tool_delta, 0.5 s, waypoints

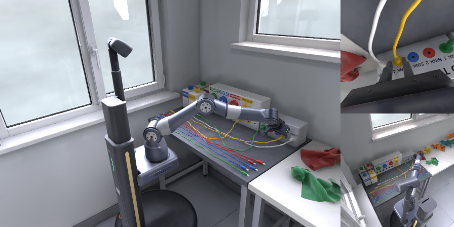R 606 742 1218, 53 75 40, -59 -1 81, 28. Base. Camera 812, -3 42 91, 100 6 0

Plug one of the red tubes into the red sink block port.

R526503449514515527500
